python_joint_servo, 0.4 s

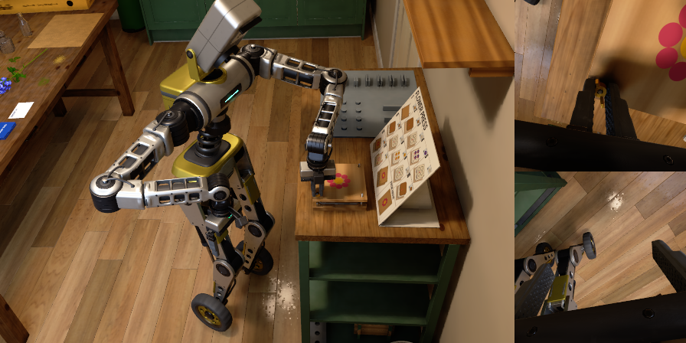R joints 90 89 -98 131 -95 84 -137, 300 -340 124, 0 0 -100, 0 -100 0, 110. L joints 81 14 -94 91 81 -84 -160, 421 1 75, 0 0 -100, 84 55 0, 13. Torso joints 463. Base. Camera 970 -1070 1253, -44 60 -67, 84 53 -8
right.servo_j([1.569, 1.550, -1.706, 2.289, -1.660, 1.468, -2.397])
right.gripper.move(0.110)
left.servo_j([1.411, 0.247, -1.647, 1.580, 1.418, -1.458, -2.784])
left.gripper.move(0.013)
torso.move(0.463)
base.move(0.000, 0.000, 0.000)

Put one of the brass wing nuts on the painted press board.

right.servo_j([1.569, 1.549, -1.705, 2.289, -1.660, 1.468, -2.397])
left.servo_j([1.410, 0.247, -1.649, 1.579, 1.417, -1.456, -2.785])
left.gripper.move(0.040)
